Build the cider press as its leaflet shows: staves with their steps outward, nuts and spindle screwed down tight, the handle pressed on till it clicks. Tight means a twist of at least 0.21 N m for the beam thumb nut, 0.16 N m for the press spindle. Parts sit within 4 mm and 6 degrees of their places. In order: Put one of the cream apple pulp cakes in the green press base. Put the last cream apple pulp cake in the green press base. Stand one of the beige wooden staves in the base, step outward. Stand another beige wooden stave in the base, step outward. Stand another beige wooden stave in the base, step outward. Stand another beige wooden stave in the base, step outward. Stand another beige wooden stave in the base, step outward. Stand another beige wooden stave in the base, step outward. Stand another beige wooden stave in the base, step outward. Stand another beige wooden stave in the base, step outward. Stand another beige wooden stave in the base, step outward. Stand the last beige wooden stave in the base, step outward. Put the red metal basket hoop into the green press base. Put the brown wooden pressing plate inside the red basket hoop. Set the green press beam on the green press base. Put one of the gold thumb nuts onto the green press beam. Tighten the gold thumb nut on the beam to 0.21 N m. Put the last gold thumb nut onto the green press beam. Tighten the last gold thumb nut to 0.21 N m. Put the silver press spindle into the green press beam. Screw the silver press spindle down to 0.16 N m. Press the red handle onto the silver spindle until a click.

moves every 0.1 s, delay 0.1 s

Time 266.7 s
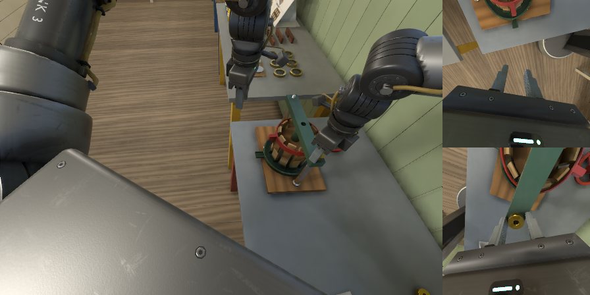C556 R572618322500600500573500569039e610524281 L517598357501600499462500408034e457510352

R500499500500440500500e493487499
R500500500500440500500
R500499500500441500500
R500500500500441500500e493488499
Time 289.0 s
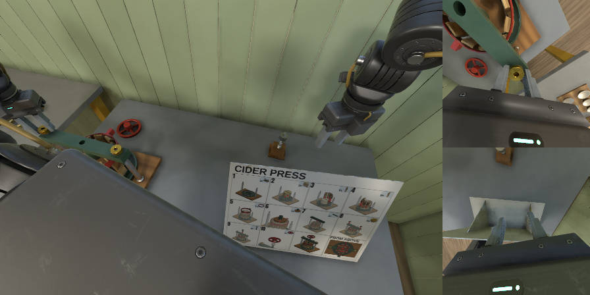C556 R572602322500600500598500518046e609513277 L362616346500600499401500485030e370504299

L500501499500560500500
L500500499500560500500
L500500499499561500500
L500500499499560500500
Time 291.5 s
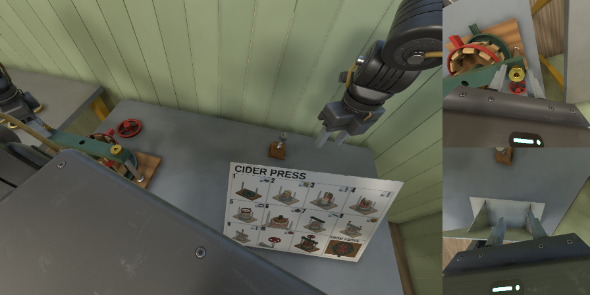C556 R572602322500600500598500518046e609513277 L363617346500600500425500566039e374501302

L500500500500441500500
L500500500500441500500
L500500500500440500500
L500500500500440500500
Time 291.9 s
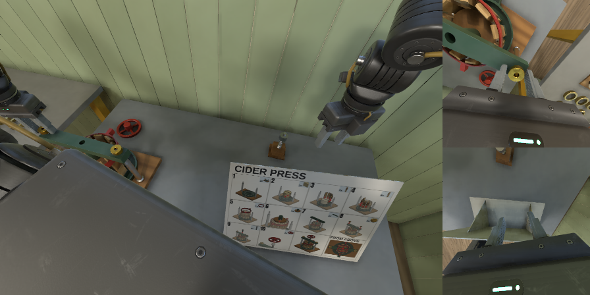C556 R572602322500600500598500518046e609513277 L363617346500600500400500494039e370504299

L500500500500440500500
L500500500500440500500
L500500499500440500500
L500500499500440500500
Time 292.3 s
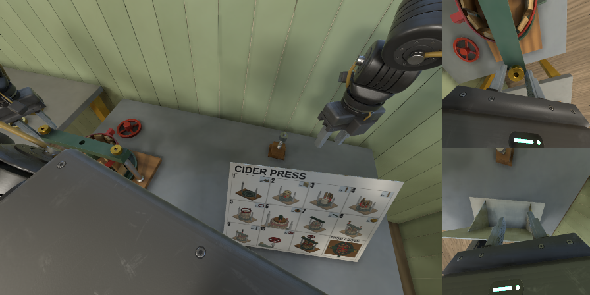C556 R572602322500600500598500518046e609513277 L363617346501600501442501419039e366509295

L501500499499441500500
L501500500499441500500
L500500501500440500500
L500500500500440500500
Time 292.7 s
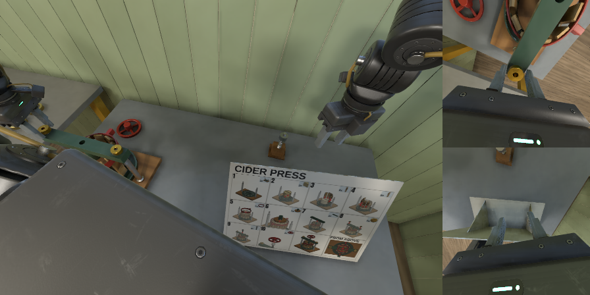C556 R572602322500600500598500518046e609513277 L363617346500600500506500400039e364512293

L500500499500440500500
L500500499500441500500
L500500500500441500500
L500500500500440500500
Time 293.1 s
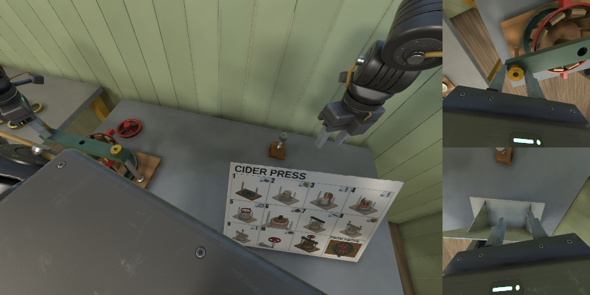C556 R572602322500600500598500518046e609513277 L363617346500600501575501434039e362516292

L501500500499440500500
L501500500499440500500
L500499500500451500500
L500499500500472500500
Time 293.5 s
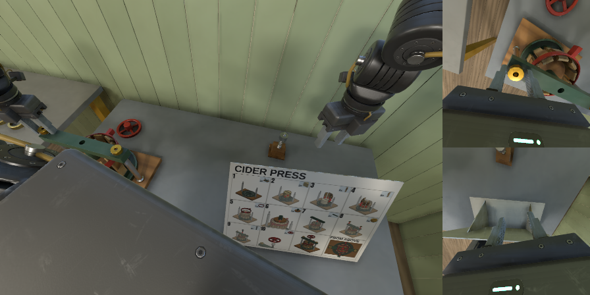C556 R572602322500600500598500518046e609513277 L363617346500600500600500506039e360520291

hold
hold
hold
L500500500501501500461
L500500500
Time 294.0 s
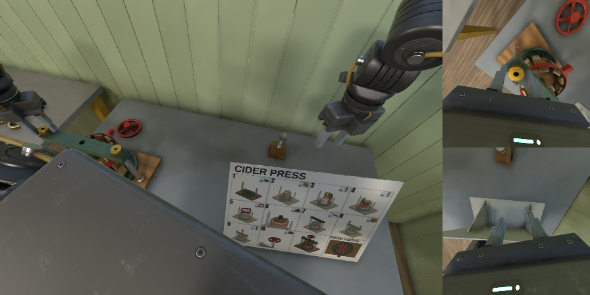C556 R572602322500600500598500518046e609513277 L363617346500600500595500530039e360521291

L500500500500500500500
hold
hold
hold
